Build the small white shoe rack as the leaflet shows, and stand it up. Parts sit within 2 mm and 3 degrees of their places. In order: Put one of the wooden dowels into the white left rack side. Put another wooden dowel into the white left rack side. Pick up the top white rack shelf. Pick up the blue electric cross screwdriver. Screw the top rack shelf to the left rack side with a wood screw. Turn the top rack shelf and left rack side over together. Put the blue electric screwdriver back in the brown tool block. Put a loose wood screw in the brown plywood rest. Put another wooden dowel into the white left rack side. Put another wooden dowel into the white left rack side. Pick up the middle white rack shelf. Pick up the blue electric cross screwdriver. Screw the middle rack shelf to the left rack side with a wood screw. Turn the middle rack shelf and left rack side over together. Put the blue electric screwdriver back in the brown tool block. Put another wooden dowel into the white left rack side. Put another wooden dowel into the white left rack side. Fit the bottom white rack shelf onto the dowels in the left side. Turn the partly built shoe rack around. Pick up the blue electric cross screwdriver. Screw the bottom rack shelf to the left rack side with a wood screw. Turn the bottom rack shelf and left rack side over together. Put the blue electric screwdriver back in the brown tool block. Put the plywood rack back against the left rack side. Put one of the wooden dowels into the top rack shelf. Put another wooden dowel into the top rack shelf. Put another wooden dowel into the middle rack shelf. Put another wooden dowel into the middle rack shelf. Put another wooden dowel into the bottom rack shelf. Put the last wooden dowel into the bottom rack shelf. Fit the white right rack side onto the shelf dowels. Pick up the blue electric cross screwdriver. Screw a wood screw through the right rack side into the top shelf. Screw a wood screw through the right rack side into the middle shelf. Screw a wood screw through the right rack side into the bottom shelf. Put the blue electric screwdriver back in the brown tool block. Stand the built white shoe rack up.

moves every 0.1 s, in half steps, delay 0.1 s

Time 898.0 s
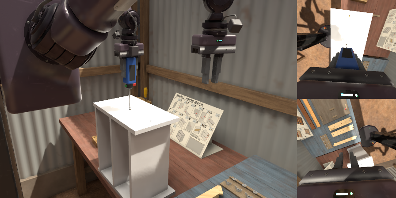C518 R543542407500600501405500468020e515467339 L479552477498600502580500561042e418460511

hold
hold
L496524501
L496524501
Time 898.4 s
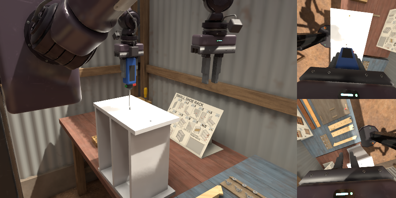C518 R543542407500600501405500468020e515467339 L479553477498600502580500561042e418460511

L496524501
L496526501
hold
hold
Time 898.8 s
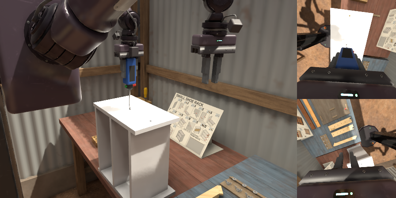C518 R543542407500600501405500468020e515467339 L479553477498600502579500561042e418460511

hold
hold
L496526501
hold
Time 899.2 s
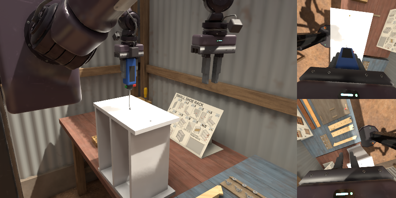C518 R543542407500600501405500468020e515467339 L479553477498600502579500561042e418460511

hold
hold
hold
L496526501
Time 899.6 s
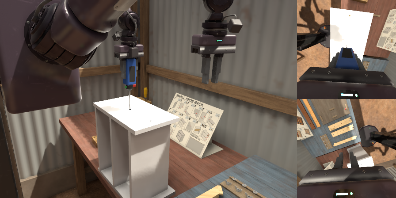C518 R543542407500600501405500468020e515467339 L479554477498600502579500561042e418460511

hold
hold
hold
hold
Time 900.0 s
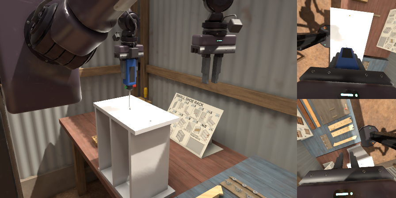C518 R543542407500600501405500468020e515467339 L479554477498600502579500561042e418460511

L496524501
L496526501
hold
hold
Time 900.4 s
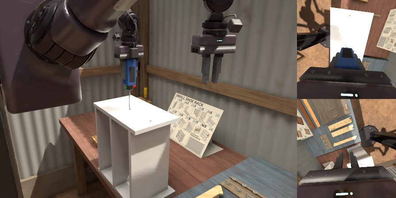C518 R543542407500600501405500468020e515467339 L479554477498600502579500561042e419460512

hold
hold
hold
L496526501
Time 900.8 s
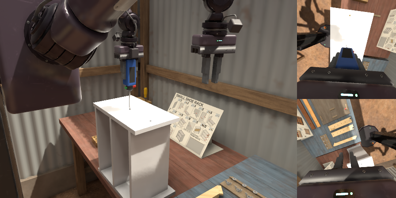C518 R543542407500600501405500468020e515467339 L479554477498600502579500561042e419460512

hold
hold
hold
hold
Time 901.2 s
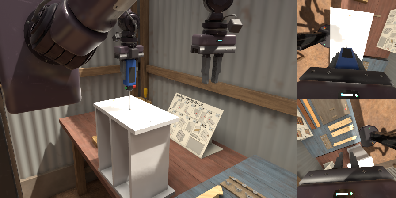C518 R543542407500600501405500468020e515467339 L479555477498600502579500561042e419461512

hold
L496524501
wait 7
L496508499
L496492499
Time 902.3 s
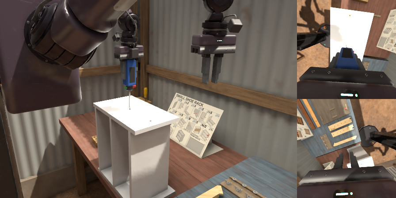C518 R543542407500600501405500468020e515467339 L479554477498600502579500561042e418461512

L498466500
L498436498
L496408499e475466477
L496398499e476460469
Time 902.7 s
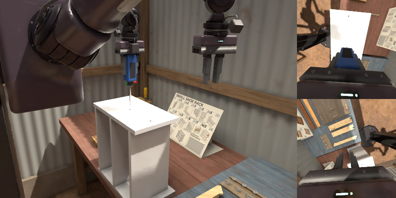C518 R544542408500600500405500468020e515467338 L480546477499600501581500559042e413456510

L498430498
hold
hold
hold
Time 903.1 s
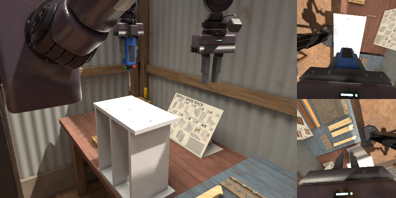C518 R543542407500600501405500468020e515467338 L479534477499600502581500559042e411453507

hold
hold
L492496497
hold
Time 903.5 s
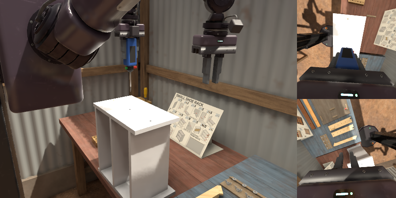C518 R543542408500600501405500468020e515467338 L480534477499600501581500559042e411453507

L494498499
hold
hold
hold
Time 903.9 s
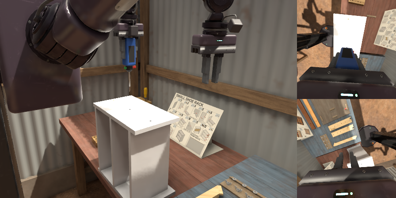C518 R543542407500600501405500468020e515467338 L479534477499600501581500559042e411453507

B500504500
B501514501
B502528502
B503540503
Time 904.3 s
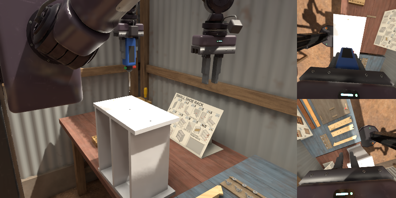C518 R543542408499600501405500468020e514467340 L479534478498600502581500559042e409453509

B503548503
B503550504
B503547503
B502539502
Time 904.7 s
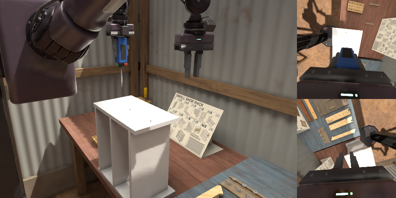C518 R531542429500600500406500467020e505467359 L467534498499600501580500560042e398453527

B501527501
B501512501
hold
hold
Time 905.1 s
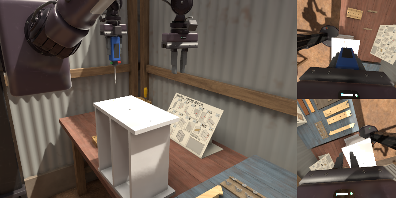C518 R525542441500600500406500466020e499468369 L460534509499600501580500560042e392453537

hold
L493498507500500500500
hold
hold
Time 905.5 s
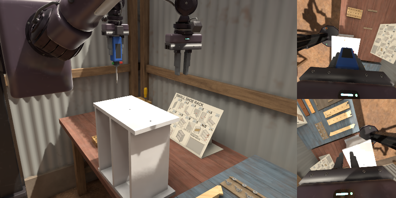C518 R527542438499600501406500466020e499467369 L462534507498600502580500560042e392453536

hold
hold
hold
L495526523500504500500
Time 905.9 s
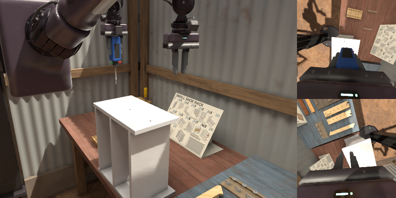C518 R526542440500600500406500466020e499467370 L461534508499600502580500560042e392453537

L487556554502510500500
L480578577500518500500
L478586586500524500500e489536536
L478588586500526500500e489536534
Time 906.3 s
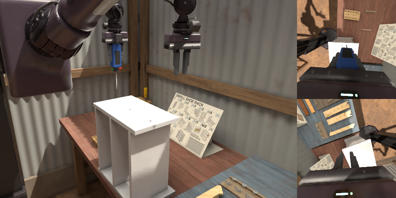C518 R526542439500600501406500466020e499467370 L459548520498600502586501552042e390460544

L481588581500526498500e491550540
L481588581500528498500e490568548
L481588581502528500500e491578550
L481588583502526500500e490582544
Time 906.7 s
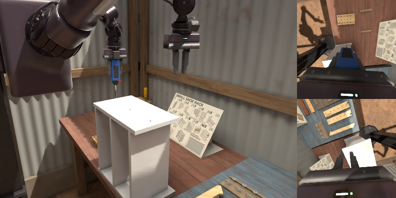C518 R526542439500600501406500466020e499467369 L455568539499600501594500533042e387474554

L482590585500526500500e489580536
L482590585500526498500e486582530
L482588585502526498500e487578524
L481588583502528500500e496570517
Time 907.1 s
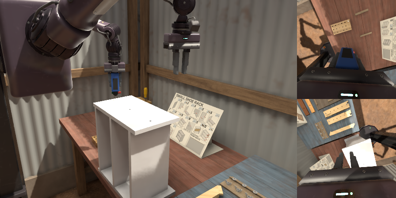C518 R526542440500600501406500466020e499467369 L452586555499600501599500516042e384487560

L483586583502528500500e504566512
L483586583502526498500e507560507
L483586581500524498500e517550504
L486578573500524498500e524548501
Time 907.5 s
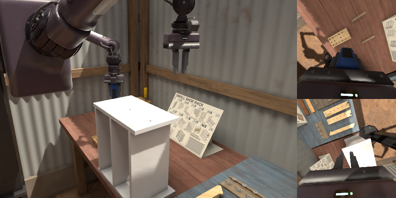C518 R526542440500600501406500466020e499467369 L448609576500600502600500494042e384504563

L489566564502522498500e526544500
Re503500506 L491552550502516500500e528536496
L495538537502512498500
L499532518502508498500
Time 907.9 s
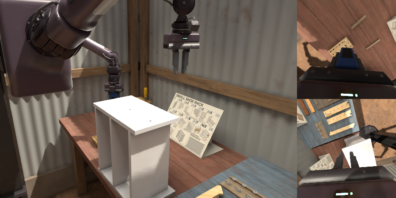C518 R526542440500600501406500466020e499467369 L445622588500600501598500481042e387511563

L497528505
L500524498
L500520498
hold
